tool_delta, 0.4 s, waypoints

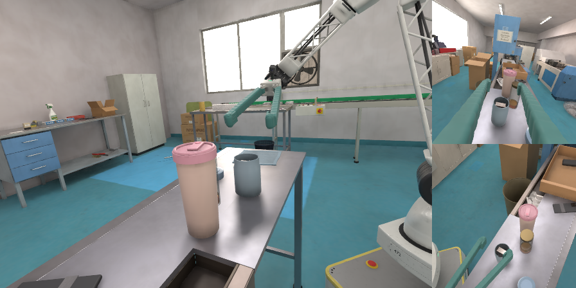R 98 112 699, -45 30 -84, -88 -3 47, 109. Camera 348, -2 25 97, 100 9 0

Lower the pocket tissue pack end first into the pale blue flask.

R509501483500496500501
